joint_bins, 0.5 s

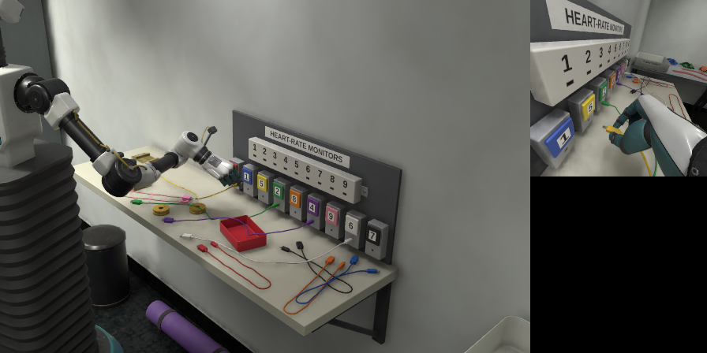R joints -4 46 92 -8 -83 125, 386 -631 977, 41 -31 -86, -36 -92 16, 1, tips 17 35 124, 17 56 126, 7 45 63, -10 43 55, -22 42 51. Torso joints 445. Base. Camera -1260 -1501 1829, 83 38 -41, 42 -91 1

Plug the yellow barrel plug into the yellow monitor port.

143 125 74 146 183 136 0 131 141 121 130 116 120 128 128 128 128 128 128 128 128 128 128 128 128 128
